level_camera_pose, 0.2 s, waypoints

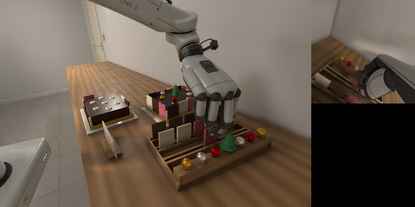R 143 240 359, 0 100 0, 41 0 -91, 2, tips 21 53 176, 34 76 178, 9 77 178, -14 58 91, -30 56 82. Camera 1121, -3 41 91, 100 6 0
R536560340500600500541500409002t500500500i500500500m500500500r500500500l500500500

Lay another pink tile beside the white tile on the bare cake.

R535542341500600500530500405000t501510497i499496498m500496498r500500494l501501496
